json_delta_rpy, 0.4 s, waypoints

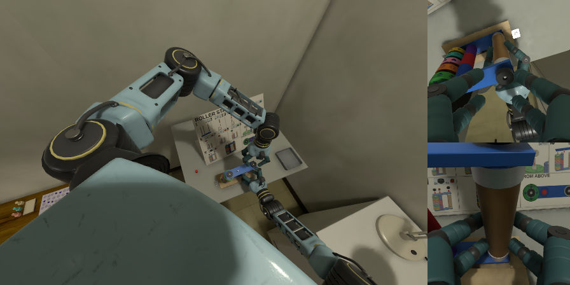R 435 84 72, 49 84 -23, 86 -51 0, 20, tips 19 -19 129, 19 18 129, -19 18 129, -19 -19 129. L 423 78 208, -7 -6 -100, 64 -77 0, 33, tips 18 25 131, 19 -25 131, -19 -25 131, -19 25 131. Base. Head 39 58. Camera 106 44 787, 41 34 -85, 63 -77 0

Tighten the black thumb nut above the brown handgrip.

{"right": {"position": {"x": 1.9, "y": 4.0, "z": -3.2}, "rotation": {"roll": -4.4, "pitch": 2.4, "yaw": -0.1}, "grip": 0.04, "thumb": {"thumb_x": 0.0, "thumb_y": 11.0, "thumb_z": -4.0}, "index": {"index_x": -1.0, "index_y": -21.0, "index_z": -9.0}, "middle": {"middle_x": -1.0, "middle_y": -21.0, "middle_z": -9.0}, "ring": {"ring_x": -1.0, "ring_y": 22.9, "ring_z": -10.0}}, "left": {"position": {"x": 0.4, "y": 0.2, "z": -0.2}, "thumb": {"thumb_x": 0.0, "thumb_y": 0.4, "thumb_z": 0.0}, "index": {"index_x": 0.0, "index_y": 0.1, "index_z": -0.1}, "middle": {"middle_x": 0.0, "middle_y": -0.1, "middle_z": -0.1}, "ring": {"ring_x": 0.0, "ring_y": -0.1, "ring_z": 0.1}}, "head": {"pan": -0.1, "tilt": 0.0}}
